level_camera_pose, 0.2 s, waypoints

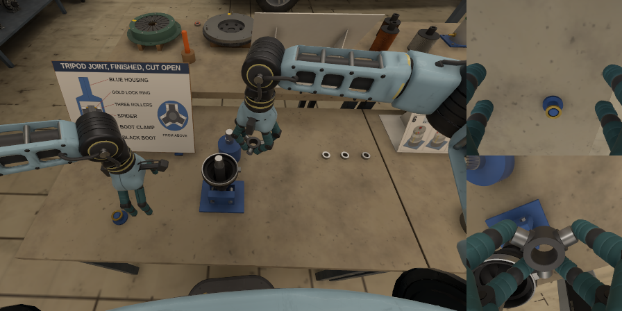R 52 440 333, 0 100 0, 92 0 -39, 44, tips 19 -30 131, 19 30 131, -19 16 131, -19 -16 131. L -230 517 237, 1 100 0, 7 0 -100, 98, tips 19 57 131, 19 -57 131, -19 -57 132, -19 57 132. Base. Head -4 56. Camera 661, 0 83 56, 100 0 0
R513610333500600500592500461044t500500500i500500500m500500500r500500500 L442629309501600500507500400098t500500500i500500500m500500500r500500500 B500500500 E500500

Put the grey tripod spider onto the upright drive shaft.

R501600325500600500589500455029t500506499i500487497m500488495r500513495 L427640305500600500518500402098m500499500
